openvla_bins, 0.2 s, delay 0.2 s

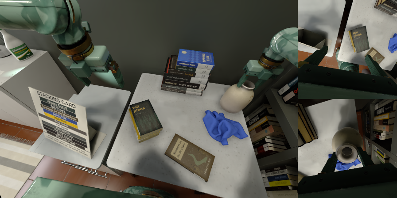R 467 -64 577, 1 62 79, 98 17 -14, 59. L -145 -53 393, 12 50 85, 98 6 -18, 110. Base. Head 9 52. Camera 1334, 0 -62 -78

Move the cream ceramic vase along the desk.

127 129 129 128 129 127 255 128 128 128 128 128 128 255 128 128 128 128 128
